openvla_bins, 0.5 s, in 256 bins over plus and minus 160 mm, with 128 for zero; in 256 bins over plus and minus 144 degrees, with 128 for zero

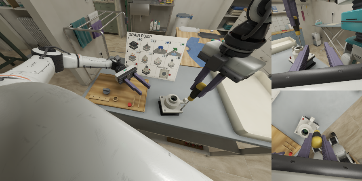R 249 0 363, 0 61 79, 39 73 -56, 29. L 42 -7 463, 68 61 -41, -73 54 -41, 50. Base. Head 32 52. Camera 527, 0 -61 -79

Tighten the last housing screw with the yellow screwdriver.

127 131 132 128 95 86 37 128 128 128 128 128 128 99 128 128 128 128 128
